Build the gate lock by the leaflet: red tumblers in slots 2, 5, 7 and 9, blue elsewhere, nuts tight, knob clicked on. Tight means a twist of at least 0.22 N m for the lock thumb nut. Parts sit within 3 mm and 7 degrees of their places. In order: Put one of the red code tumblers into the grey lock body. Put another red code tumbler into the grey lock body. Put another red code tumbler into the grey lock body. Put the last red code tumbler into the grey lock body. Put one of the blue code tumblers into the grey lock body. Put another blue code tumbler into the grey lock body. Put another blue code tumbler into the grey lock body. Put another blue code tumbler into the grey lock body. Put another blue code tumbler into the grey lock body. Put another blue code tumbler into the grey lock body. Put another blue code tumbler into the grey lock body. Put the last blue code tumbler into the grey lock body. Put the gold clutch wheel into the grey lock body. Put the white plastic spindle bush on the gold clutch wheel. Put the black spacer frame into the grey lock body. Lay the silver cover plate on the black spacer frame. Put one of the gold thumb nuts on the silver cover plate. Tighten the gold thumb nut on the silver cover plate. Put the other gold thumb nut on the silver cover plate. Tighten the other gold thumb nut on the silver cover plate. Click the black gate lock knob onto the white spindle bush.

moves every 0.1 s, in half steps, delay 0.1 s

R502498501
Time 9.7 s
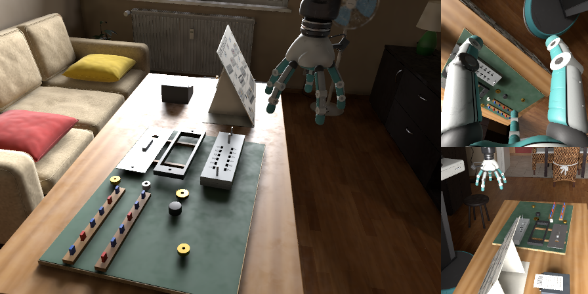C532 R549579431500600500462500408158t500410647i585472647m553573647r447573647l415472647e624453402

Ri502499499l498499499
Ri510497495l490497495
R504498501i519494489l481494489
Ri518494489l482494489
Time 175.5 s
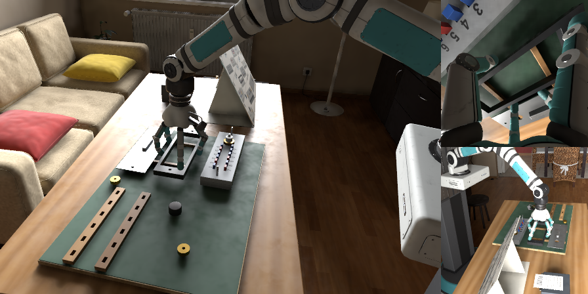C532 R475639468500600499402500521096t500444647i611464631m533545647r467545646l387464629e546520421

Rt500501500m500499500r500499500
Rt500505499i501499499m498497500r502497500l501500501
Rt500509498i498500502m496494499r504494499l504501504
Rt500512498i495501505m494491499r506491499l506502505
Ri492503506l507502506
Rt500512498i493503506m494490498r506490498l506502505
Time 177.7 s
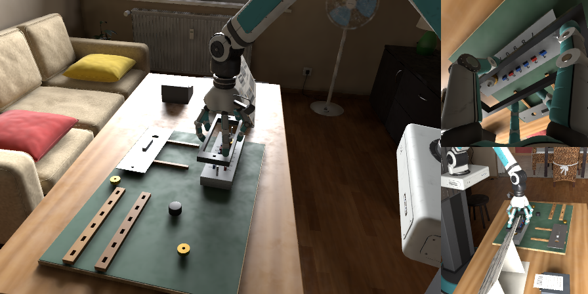C532 R506622462500600500402500520090t500446647i603466637m531543647r469543647l396466637e564490415

R508502499
hold
hold
Ri494502504m497490498r503489498l506502504
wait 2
R502506501500502497500
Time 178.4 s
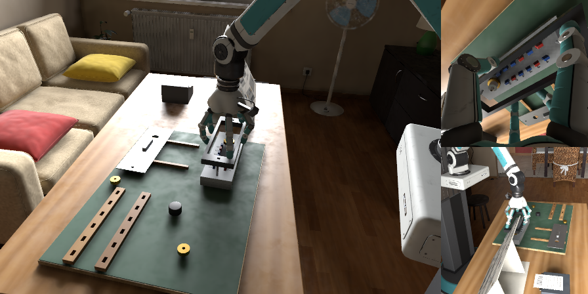C532 R507623462500600500402500520090t500446647i603466637m531543646r469543647l397466637e565490415

R500512503
R499516502
R500514500
hold
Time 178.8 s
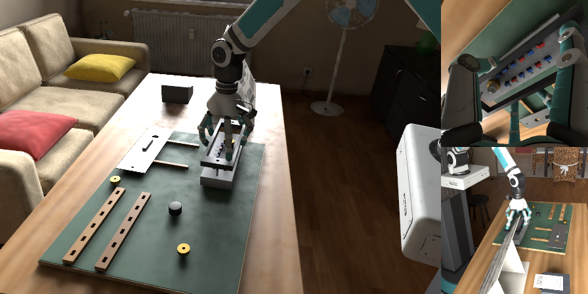C532 R507626462502600500402502521090t500446647i603466637m531543646r469543646l397466637e563493416

hold
R503498500
hold
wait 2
R503504500
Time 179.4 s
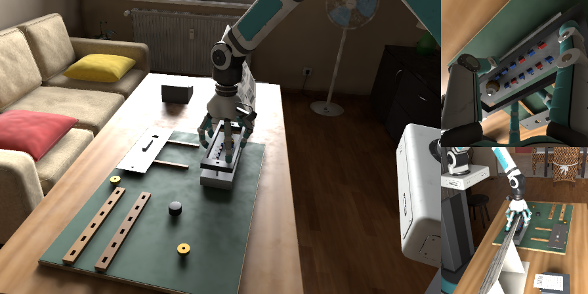C532 R507627462502600500402502521090t500446647i603466637m531543646r469543646l397466637e563493416

R501510498m498490499r502489499l506502504
R501512498
R500510500
R502504501
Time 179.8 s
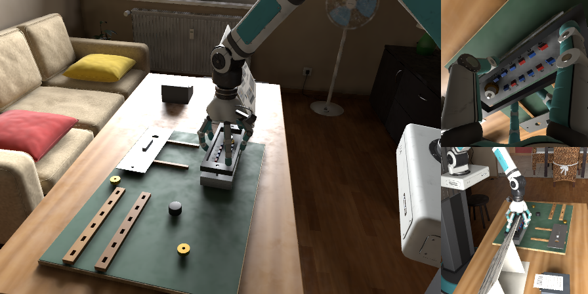C532 R507629462502600500402502521090t500446647i603466637m531543647r469543647l397466637e562494417

hold
hold
hold
R503506500
R503512500t500510499i496502503m498492499r502492499l504502503
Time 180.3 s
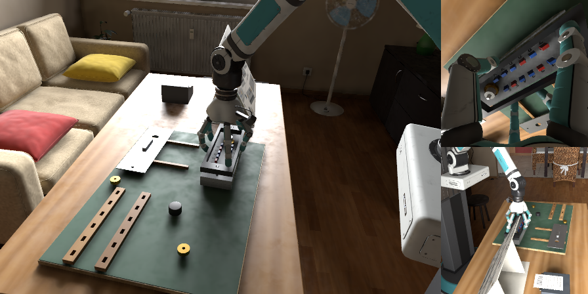C532 R507630462502600500402502521090t500446647i603466637m531543647r469543647l397466637e562495417

R501516498t500503500i498501501m499497500r500497500l502501501
R501514498t500499500i500499500m500501500r500501500l501500500
R503508500i501500500m501501500r499501500l499500500
Ri501500500l500500501
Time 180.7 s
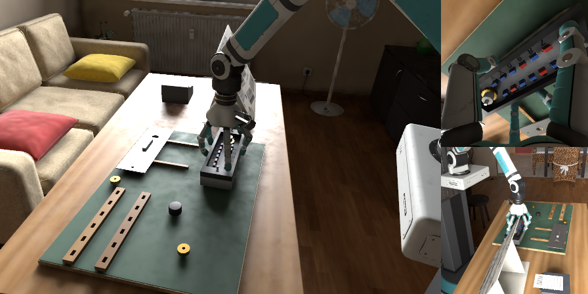C532 R507633462502600500402502521093t500444647i604465637m531544647r469544647l397466637e560496418

R503500500500500500500t500499500m501501500r499501500l501500500
Rt500497500m502502500r498502500l500500499
Rt500494500i502500498m505506500r495506500l498500498
Rt500496500i503499497m504505500r496505500l495499496
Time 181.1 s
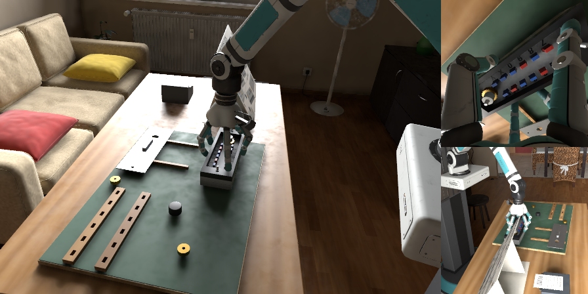C532 R507633462502600500402502521099t500441647i604466637m533546647r467547647l397466637e560496418

Ri511497490r497503500l488497489
Ri509497492m501501500l490497491
Ri508498492
Ri504499496l497499497
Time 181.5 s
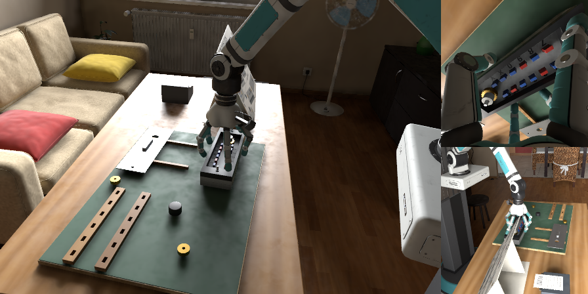C532 R507634462502600500402502521106t500439647i611464631m536549647r464549647l391465632e560497418

R500494500
R500484500
R503470500l498499498
R503452500l495498496
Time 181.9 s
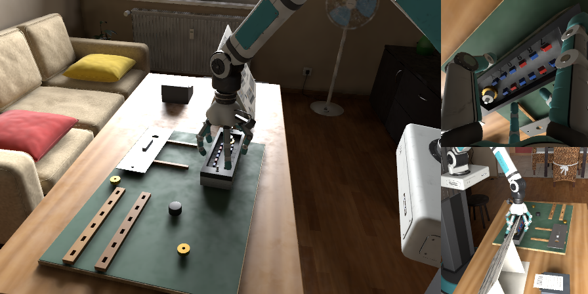C532 R507630462502600500402502521106t500439647i611464631m536549647r464549647l392465634e561495417

R503442500
R501446498
R501462498
R501480498
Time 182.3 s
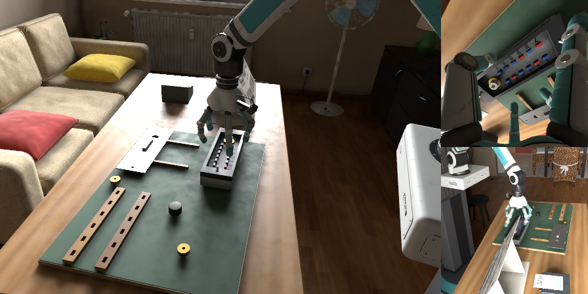C532 R507620462502600500402502521106t500439647i611464631m536549647r464549647l388463629e565490414

R502492501
hold
hold
B500499500
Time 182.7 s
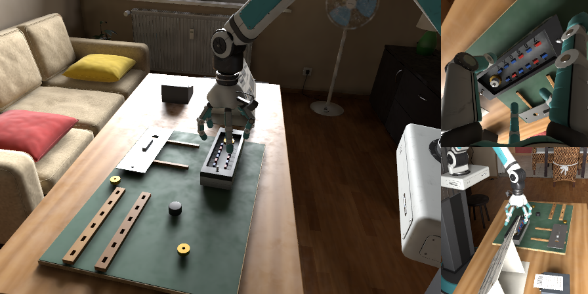C532 R507619462502600500402502521106t500439647i611464631m536549647r464549647l387463629e565489414

B502491500
B506477500
B510462500
B513452500
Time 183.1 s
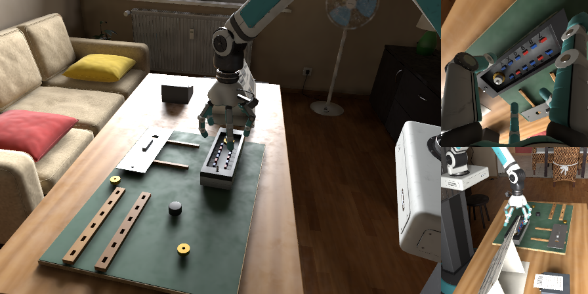C532 R508619470502600500402502521106t500439647i611464631m536549647r464549647l387463629e567490423

B513450501
B512456501
B508468500
B504483500
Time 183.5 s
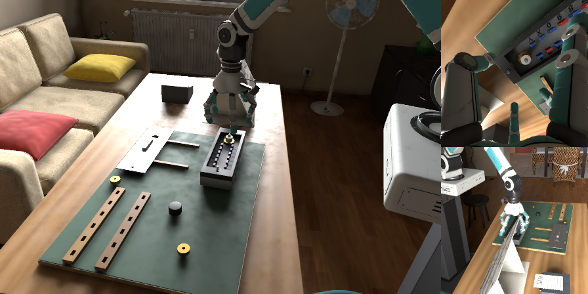C532 R511620491502600499402502521106t500439647i611464631m536549647r464549647l387463629e569489442

hold
hold
hold
hold
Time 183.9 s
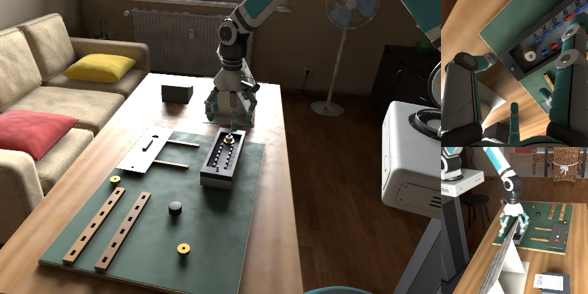C532 R511619490502600500402502521106t500439647i611464631m536549647r464549647l387463629e569489443

hold
hold
hold
R481500492i502499498
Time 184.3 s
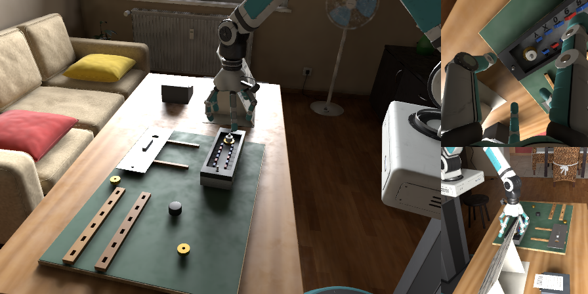C532 R511619491502600500402502521106t500439647i611464631m536549647r464549647l387463629e569489443

R456502485t500504500m498497500r502497500
R429504477t500507500m496494500r504494500
R411504473t500510500m494491500r506492500
R401506470500500503500t500511500m493491500r507491500
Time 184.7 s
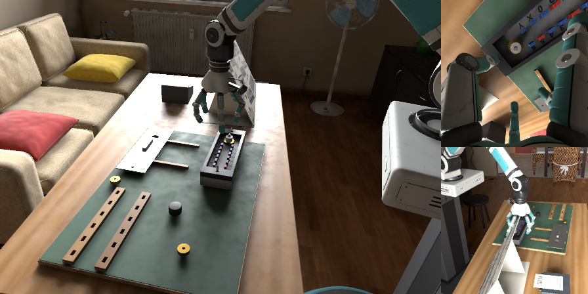C532 R497620487502600500402502521094t500445647i611464631m532544647r467545647l387463629e562495442

R400506469t500511500m493490500r507491500
R400504469t500511500m493490500r507490500
R398504468t500511500m493490500r507490500
R400506469500500503500t500511500m493491500r507490500
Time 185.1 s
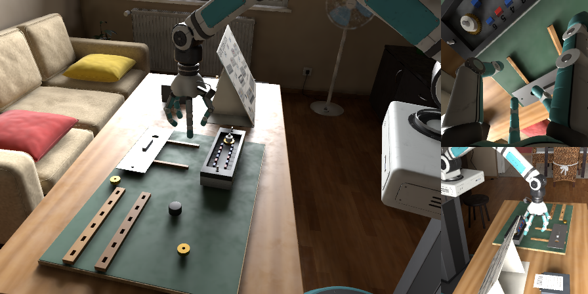C532 R474622480501600500402502521065t500460647i611464631m524533647r476533647l387463629e551507440

R402508469t500511500m493491500r507490500
R406510471t500511500m493491500r507491500
R411514473500500503500t500506499m493491499r505493499
R438526482t500506499m496495499r504495499
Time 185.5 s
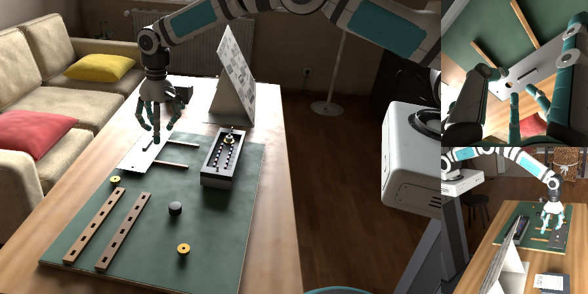C532 R453624474501600500402501521039t500472647i611464631m516522647r483523647l387463629e541525437

R469538491t500503499m499499499r501498499
R490530497t500505498i501500499m499498498r503497498l502501502
Rt500501500i502500498m499498500r501498500l500501500
Rt500501500m500499500r501499500
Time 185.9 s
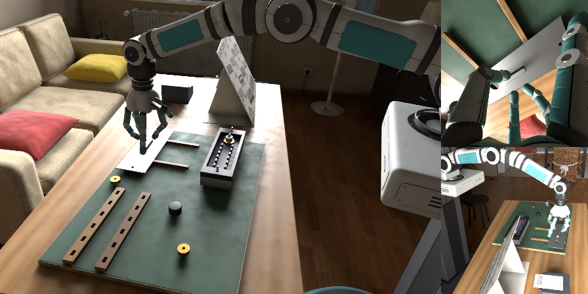C532 R449631473500600500402500521031t500477645i610464631m514519645r486519646l388464630e538534436

Rt500504499i500500499m498497499r502497499l503501502
Rt500499501i503499497m501501501r500501501l499499499
Rt500499500i503499497m500501500r500500501l499499499
Rt500503499i503499497m498498499r502497499l501500501
Rt500499501i503499497m501501501r499500500l499500500
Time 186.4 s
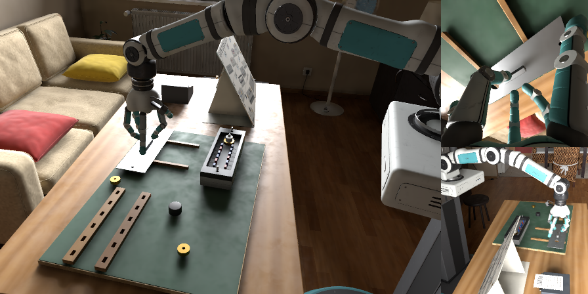C532 R449630473500600500402500521027t500479645i609465633m513518645r487518646l388464630e538533436

Rt500503499m499498499r502498498l501500501
Rt500498501i502499498m501501501r499501501l499500499
Rm500500501
Ri504499496
Ri504499496
R504498501
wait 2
R504506501
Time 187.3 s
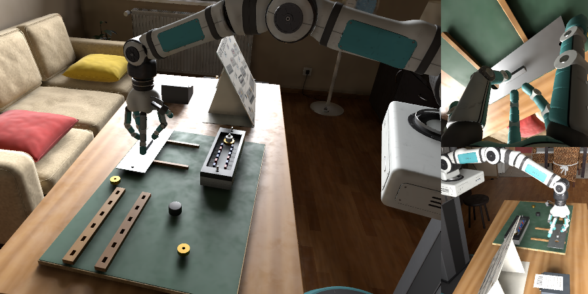C532 R449630473500600500402500521030t500477646i609465633m513519647r486519647l388464629e538533437

R504516501
R503522502
R502522501t500501500m499498500r501499500
R503522500t500504500m497496500r503496500
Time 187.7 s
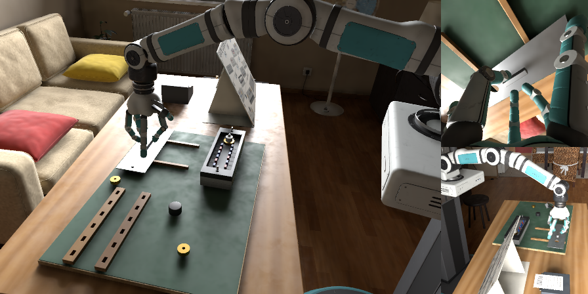C532 R449634473500600500402500521030t500477646i609465633m513518647r486519647l388464629e538536437

R503520500m497496500
Rt500504501m497495500r503496500
R504502501t500504501m496495500r504496500
Rt500505500m496495500r503496500
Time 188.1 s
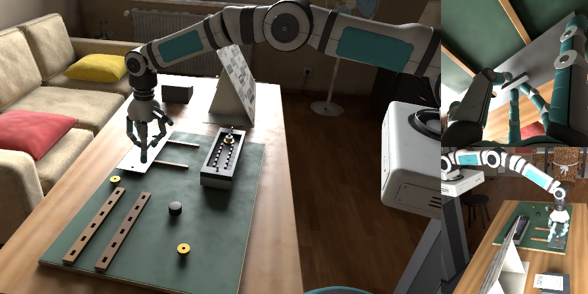C532 R449638473500600500402500521020t500481647i609465633m510514647r489515647l388464629e537538437

Rt500506499m496495499r504495499
Rt500506500m500499499r501499500
Rt500503500r500499499
R503498500t500507496i502499498m494491495r504493496l502500502
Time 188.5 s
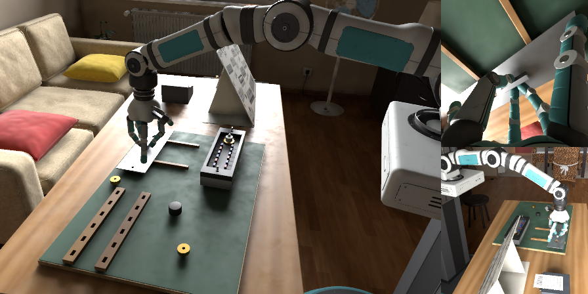C532 R449638473500600500402500521012t500487648i609465633m508512648r492512647l388464629e537538437

Rt500514490i499500500m489485490r509486491l504501504
Rt500520485i496501503m487481486r512482487l506502505
Ri495501504m489483488r511484488l506502505
Ri496501503l506502505
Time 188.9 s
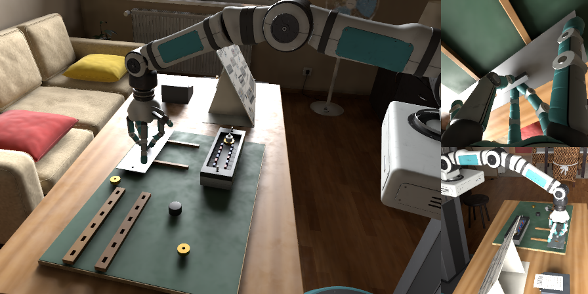C532 R449638473500600500402500521008t500488646i604466637m506510646r493510646l392465633e537538437

Rr510485489l506502505
Ri499501501l506502504
R503494500l506502504
Rl507502504
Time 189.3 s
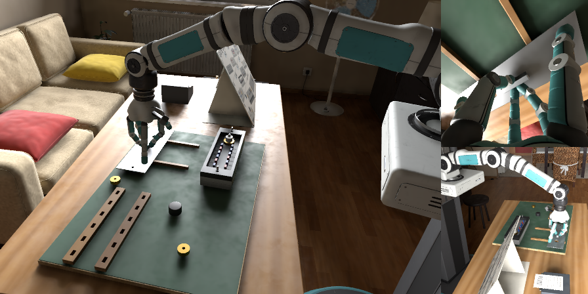C532 R449638473500600500402500521008t500488646i600468640m506510646r493510646l399467639e537538437

Ri500499500l507502504
Ri499500500m490483488l507502504
Rl506502503
R503484502
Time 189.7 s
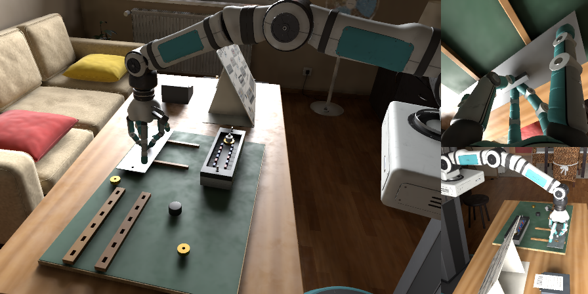C532 R449638473500600500402500521008t500488646i599468641m506510647r493510646l407470643e537538437

R504464501i496501502l503501501
R504442501i495502503
R506426499i494502503m491483488r509484489
R522428497
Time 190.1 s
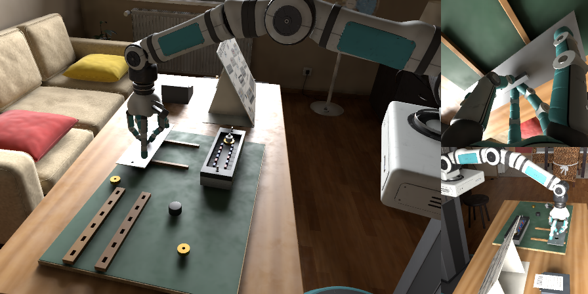C532 R449630473500600500402500521008t500488646i595469642m506510647r493510646l411471645e539530436

R550446491i496501502
R577466487i496501502
R595482483
R603492482
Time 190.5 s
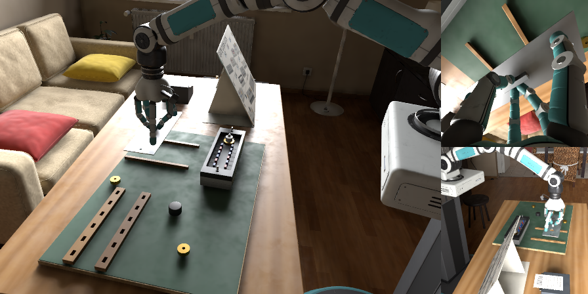C532 R461620471499600500402499521008t500488646i590471645m506510646r493510646l411471645e547509434

R606496482
R607496480
R609496479
R610498480
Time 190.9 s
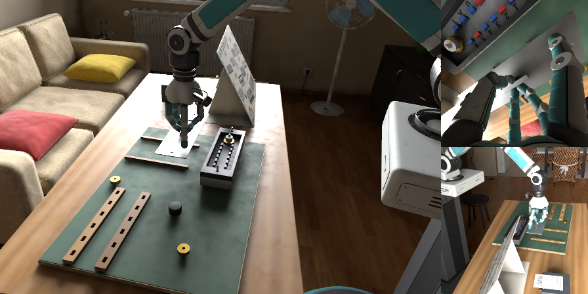C532 R483620466499600500402499521008t500488646i589471645m506510646r493510646l411471645e558493432

R609498482
R596500484
R571506487
R545510492t500520486m492483489r508484490
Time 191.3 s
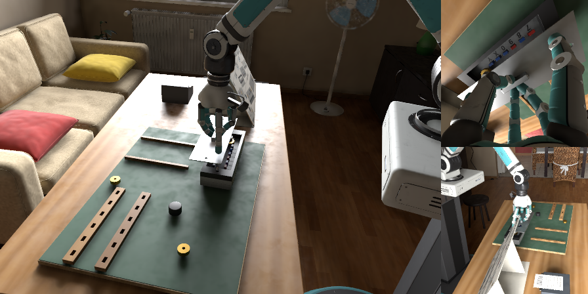C532 R504621462499600500402499521008t500488646i589471645m506510646r494510646l411471645e568484430

hold
R506500499
R503496500500498500500
R503496500
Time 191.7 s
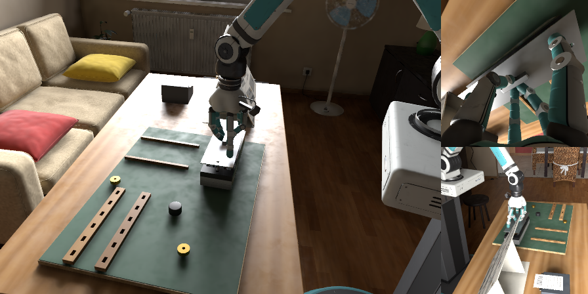C532 R508622462500600500402500521007t500488646i589471645m506510647r494510646l411471645e568483430

hold
hold
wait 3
R502498501
R502500501
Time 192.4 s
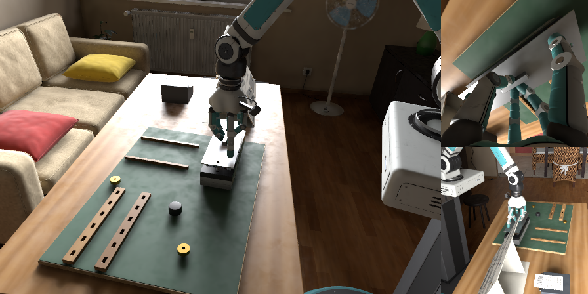C532 R508622462500600500402500520007t500488646i589471645m506510647r494510646l411471645e568483430

hold
hold
Rt500521485m493482489r507484489
hold
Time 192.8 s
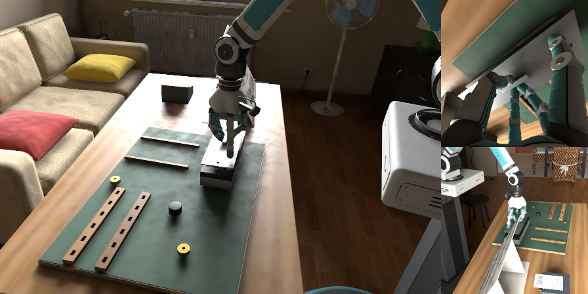C532 R508623462500600500402500520007t500488646i589471645m506510647r494510646l411471645e568484430

R503504500499502502500
R503512500499502504500
R503514502
R502512501
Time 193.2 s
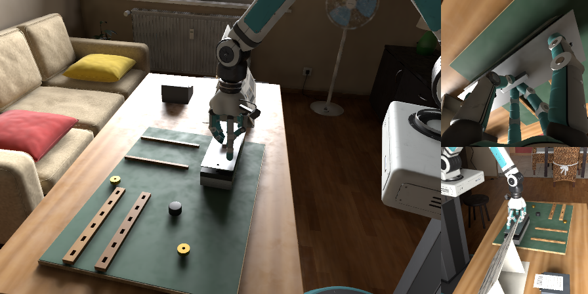C532 R508625462498600500402498521007t500488646i589471645m507509647r494510646l411471645e567484431

R502506501
hold
R502498501
hold
